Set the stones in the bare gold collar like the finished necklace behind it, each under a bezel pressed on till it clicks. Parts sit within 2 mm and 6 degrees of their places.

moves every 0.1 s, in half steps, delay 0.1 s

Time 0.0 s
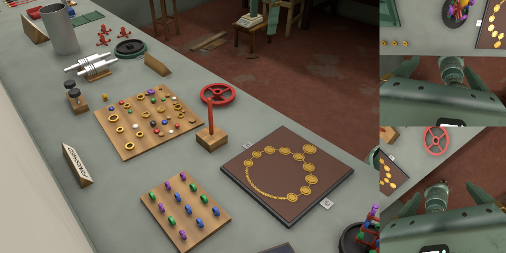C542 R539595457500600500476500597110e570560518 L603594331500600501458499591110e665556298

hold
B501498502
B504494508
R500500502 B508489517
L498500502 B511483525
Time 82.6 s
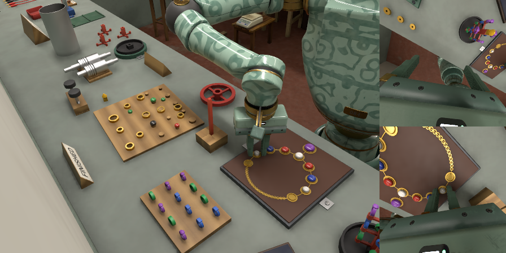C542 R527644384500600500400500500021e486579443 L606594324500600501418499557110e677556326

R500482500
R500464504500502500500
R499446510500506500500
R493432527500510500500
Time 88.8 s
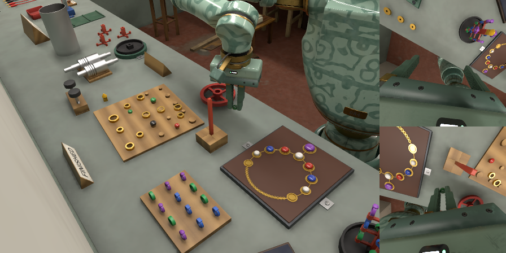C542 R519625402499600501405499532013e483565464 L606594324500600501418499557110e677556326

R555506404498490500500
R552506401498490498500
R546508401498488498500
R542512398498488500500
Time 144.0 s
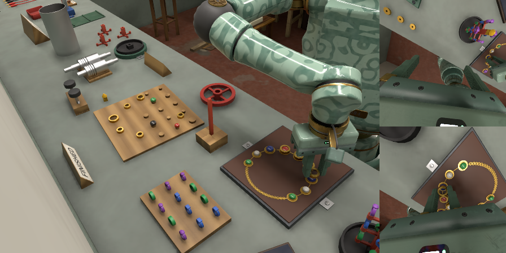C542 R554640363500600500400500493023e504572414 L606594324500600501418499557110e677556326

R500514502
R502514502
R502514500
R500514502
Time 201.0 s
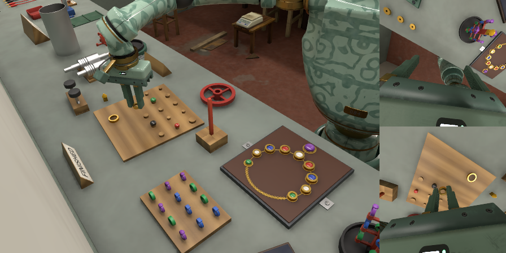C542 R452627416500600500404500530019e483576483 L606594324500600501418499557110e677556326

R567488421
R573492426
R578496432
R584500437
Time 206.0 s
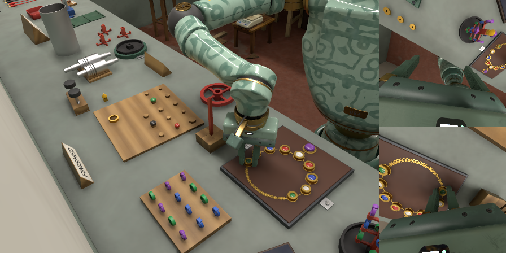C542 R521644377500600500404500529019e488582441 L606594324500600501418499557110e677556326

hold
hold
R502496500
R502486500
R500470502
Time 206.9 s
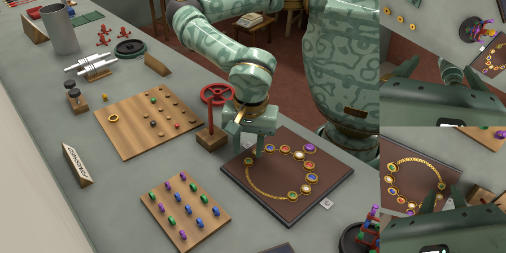C542 R519634377500600500404500528038e487576442 L606594324500600501418499557110e677556326

R425428526
R410446530502496500500
R401468535502496500500
R399486539500494500500
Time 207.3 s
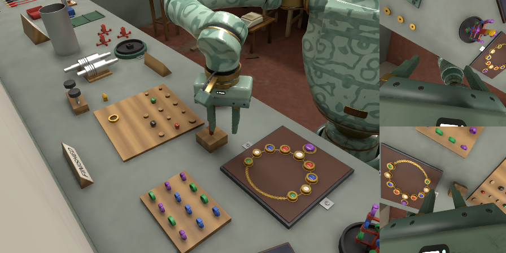C542 R504619382500600500403500525038e484568452 L606594324500600501418499557110e677556326

R397496543500494500500
R396498545
R400500549500496502500
R402500551500496502500
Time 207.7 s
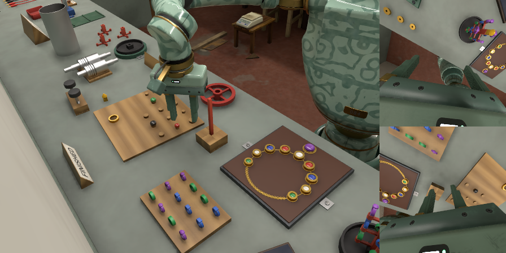C542 R482617390501600500402501522038e483570462 L606594324500600501418499557110e677556326

R403502555502496502500
R407506560502496502500
R410512562500494502500
R412518566
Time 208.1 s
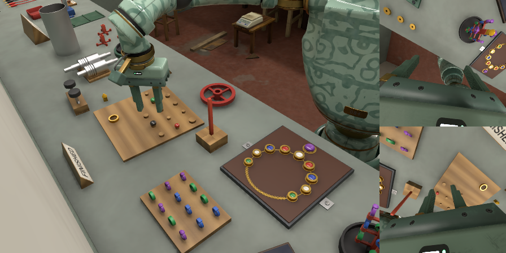C542 R461618402500600500402500518038e482572470 L606594324500600501418499557110e677556326

R414522569500496500500
R418530567500496500500
R422540566500496502500
R428550562500496502500
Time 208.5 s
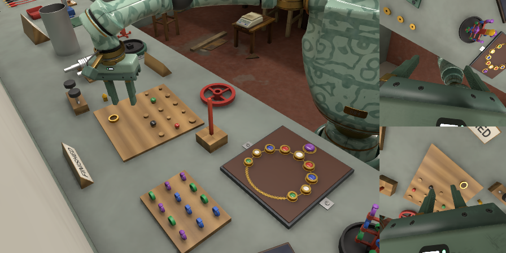C542 R440624418501600500401501514038e482576476 L606594324500600501418499557110e677556326

R444558552500494502500
R459562538
R478552520502496502500
R491540505
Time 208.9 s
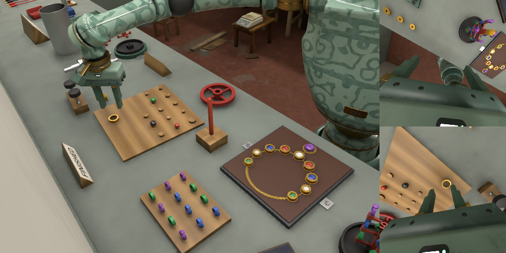C542 R430635427501600499401501511038e483580477 L606594324500600501418499557110e677556326

R498524500
R500514500
R502506500
hold
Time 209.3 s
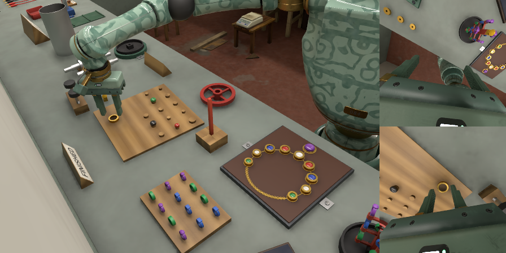C542 R429641428500600500400500510038e483582476 L606594324500600501418499557110e677556326

hold
R500500500
R500508500
R502516500
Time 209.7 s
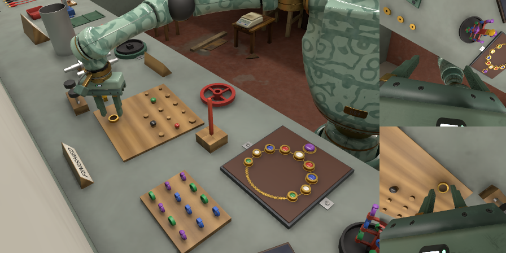C542 R429642428500600500400500510038e483582476 L606594324500600501418499557110e677556326

R502516500
R500514500
R500510500
R502506502
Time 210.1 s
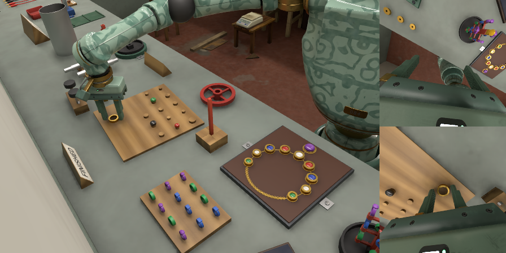C542 R429645428500600500401500510038e483584475 L606594324500600501418499557110e677556326

hold
hold
hold
R500500500498500500462
hold
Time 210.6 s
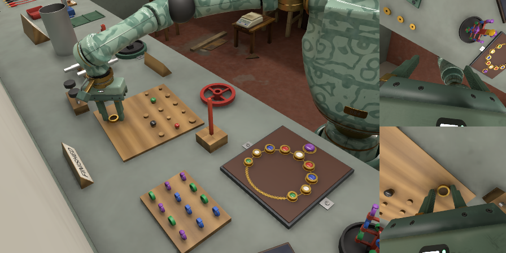C542 R429646428500600500400500510038e483584476 L606594324500600501418499557110e677556326

R500498500500500500500
hold
R500492500
R502482502
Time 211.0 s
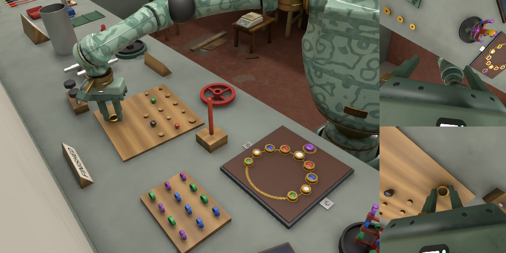C542 R429646428500600500400500510029e483584475 L606594324500600501418499557110e677556326

R510466501
R524454501
R548448501
R578450501
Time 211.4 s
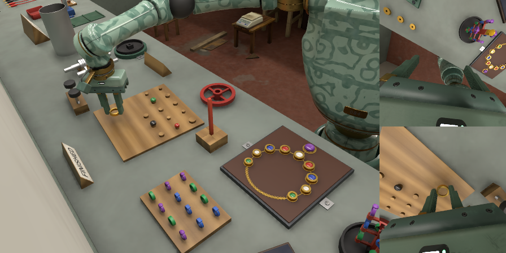C542 R432638428500600500400500510029e483582479 L606594324500600501418499557110e677556326

R597456501
R604464502500498498500
R609472498
R609478496
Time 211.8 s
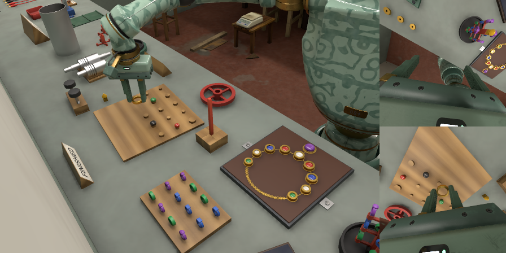C542 R452630428499600500400499509029e485578491 L606594324500600501418499557110e677556326

R610484492
R610486490
R610488486
R611490482500498498500
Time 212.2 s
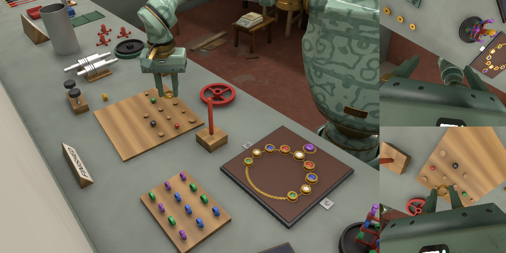C542 R475626426499600500400499509029e487576498 L606594324500600501418499557110e677556326

R609494476
R608498470e486496462
R609500466
R607500462
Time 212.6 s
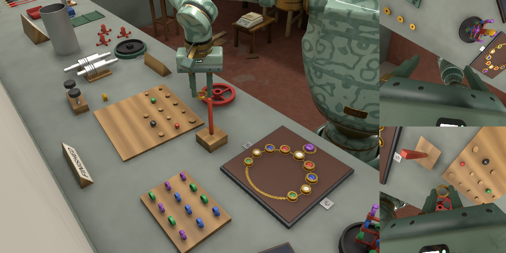C542 R501625420499600500400499508029e485576491 L606595324500600501418499557110e677556326

R605502458
R604504453
R600506449500498498500
R599506445
